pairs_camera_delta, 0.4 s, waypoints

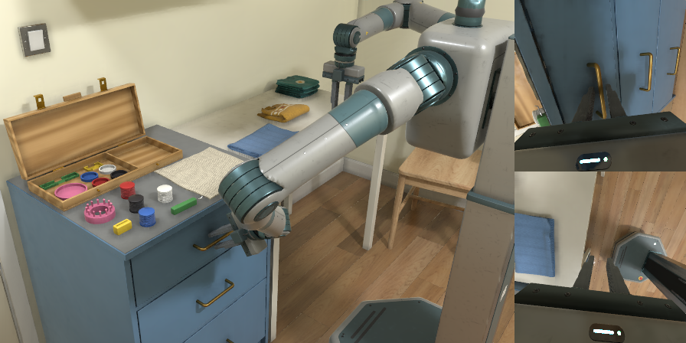R 279 -198 1727, -1 89 46, 81 28 -51, 30. L -119 198 1484, -64 27 72, 44 90 6, 28. Base. Camera 1548, 1 -89 -46

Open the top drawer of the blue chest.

R: position x=+0 y=+0 z=+0 rotation rx=-0.1 ry=+0.0 rz=+0.1 | L: position x=-2 y=+1 z=+2 rotation rx=+0.1 ry=+0.0 rz=+0.0 grip=-28 | base forward=+0 left=+0 turn_left=+0.0
